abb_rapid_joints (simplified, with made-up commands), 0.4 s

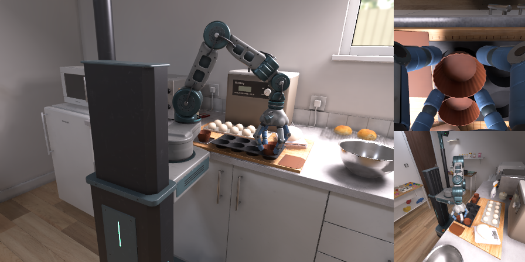R joints -12 80 15 115 0 50 -109, 353 -285 917, 0 0 -100, 75 66 0, 66, tips 0 -42 158, 42 0 158, 0 43 158, -43 0 158. Torso joints 581. Base. Camera -632 -446 1281, 85 43 -31, 46 -89 2
MoveAbsJ [-12.1,79.9,15.2,115.1,0.0,49.7,-108.8], v10, fine, tool0;
g_MoveTo 65.8;
Set_thumb [0.0,-41.7,157.6];
Set_index [41.7,0.0,158.1];
Set_middle [0.0,43.1,158.0];
Set_ring [-43.4,0.0,157.7];
Set_torso [581.2];
Set_base [0.0,0.0,0.0];

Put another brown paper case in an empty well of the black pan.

MoveAbsJ [-17.0,81.1,7.8,120.2,0.0,52.0,-105.1], v150, fine, tool0;
g_MoveTo 90.4;
Set_thumb [0.0,-53.7,157.6];
Set_index [54.7,0.0,158.1];
Set_middle [0.0,54.5,158.0];
Set_ring [-54.2,0.0,157.7];
